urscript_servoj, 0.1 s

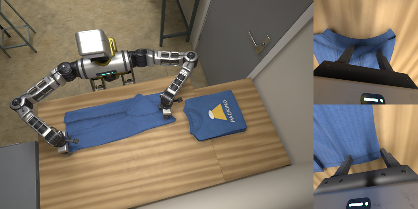R joints 91 61 -84 101 -88 96 -49, 441 -302 16, 0 1 -100, 100 0 0, 85. L joints 112 73 -107 121 -84 89 128, 367 301 15, 3 0 -100, 99 -16 3, 67. Torso joints 233. Base. Camera 770 114 1223, -36 11 -93, 24 97 3
servoj([1.5887, 1.0678, -1.4717, 1.7678, -1.5322, 1.6808, -0.8639]) # right
rq_move(59) # right
servoj([1.9518, 1.2656, -1.8693, 2.1120, -1.4606, 1.5482, 2.2391]) # left
rq_move(100) # left
set_torso([0.233])
set_base([0.000, 0.000, 0.0000])

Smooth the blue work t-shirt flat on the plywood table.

servoj([1.5848, 1.0703, -1.4751, 1.7704, -1.5434, 1.6730, -0.8690]) # right
servoj([1.9411, 1.2535, -1.8717, 2.0875, -1.4569, 1.5421, 2.2536]) # left
rq_move(94) # left
